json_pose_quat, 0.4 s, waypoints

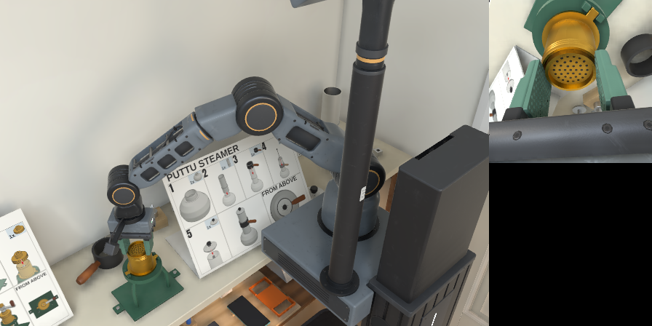R 315 471 172, 0 0 -100, 68 73 -1, 47. Base. Camera -506 782 1040, 63 -50 -60, -63 -77 -2
{"arm": {"position": [0.315, 0.471, 0.172], "rotation": [0.002, -0.366, -0.931, 0.002], "gripper": 0.047}, "base": [0.000, 0.000, 0.000]}

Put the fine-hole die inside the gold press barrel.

{"arm": {"rotation": [0.005, -0.364, -0.931, 0.002], "gripper": 0.060}, "base": [0.000, 0.000, -0.001]}
